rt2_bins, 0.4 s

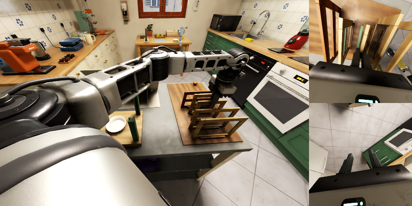R 407 -331 367, 36 -11 -93, 85 45 28, 46. L 571 90 157, 0 0 -100, -70 -71 0, 7. Base. Head 42 44. Camera 101 55 509, 53 48 -69, 67 -74 0

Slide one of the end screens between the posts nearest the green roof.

0 128 128 128 128 128 128 148 128 128 155 128 128 128 254 128 128 128 128 128
